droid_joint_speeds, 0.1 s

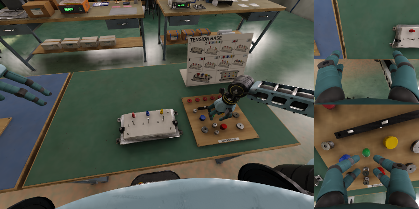R joints 99 83 -119 117 -99 72 -43, 382 -359 43, 0 0 -100, -20 -98 0, 29, tips 18 -23 131, 19 23 131, -19 23 131, -19 -23 131. L joints 109 80 -80 113 -75 115 -54, 378 361 311, 0 0 -100, 0 -100 0, 112, tips 19 66 131, 19 -66 131, -19 -66 131, -19 66 131. Torso joints 689. Base. Camera 124 -10 570, 57 -8 -81, -13 -99 0

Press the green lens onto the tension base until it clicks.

[-0.16, -0.11, -0.07, -0.10, -0.09, -0.22, 0.05, 0.74, 0.000, 0.000, 0.000, 0.000, 0.000, 0.000, 0.000, 0.000, 0.000, 0.000, 0.000, 0.000, 0.00, 0.00, 0.00, 0.00, 0.00, 0.00, 0.00, 0.00, 0.000, 0.000, 0.000, 0.000, 0.000, 0.000, 0.000, 0.000, 0.000, 0.000, 0.000, 0.000, 0.000, 0.000, 0.000, 0.00]
